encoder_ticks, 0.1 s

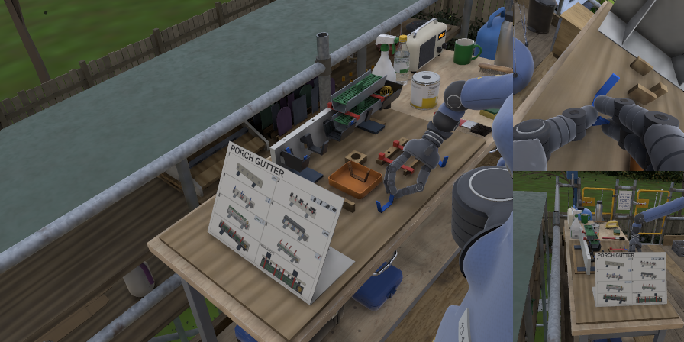R joints 84 141 -108 107 -50 50 78, 149 -750 63, 61 54 -58, 79 -41 45, 0, tips 0 -12 176, 15 4 176, -15 15 178. Torso joints 690. Base. Camera 348 389 1050, 15 -78 -61, -99 -9 -13
3006,3647,817,3262,1478,2616,2936,0,0,-12,176,15,4,176,-15,15,178,690,0,0,2048

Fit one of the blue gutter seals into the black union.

3006,3647,818,3263,1478,2615,2936,0,0,-12,176,15,4,176,-15,14,178,690,0,0,2048
